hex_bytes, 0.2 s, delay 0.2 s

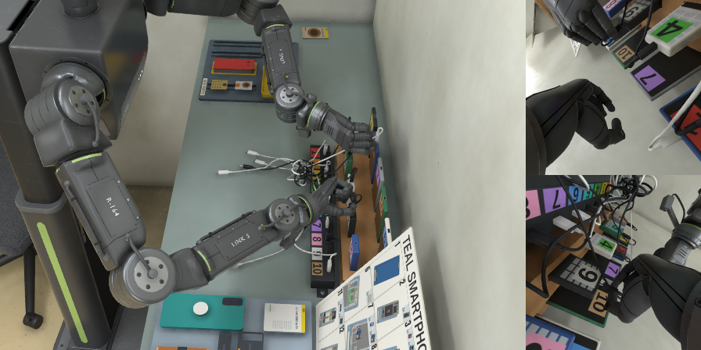R 203 971 883, 96 28 -3, 6 -8 100, 0, tips 13 32 90, 15 47 92, 6 37 53, -8 36 47, -18 35 43. L 246 893 1000, 98 14 13, -13 1 99, 6, tips 14 -26 90, 15 -53 92, 5 -37 62, -9 -34 55, -18 -32 50. Base. Camera 1109, 0 71 71, 100 0 0

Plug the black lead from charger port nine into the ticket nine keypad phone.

81A7EE80B7FF7F77ECFFF800800800800800800800800800800800800800800800800800800800800800ED1800800800800800800800800800800800800800800800800800800
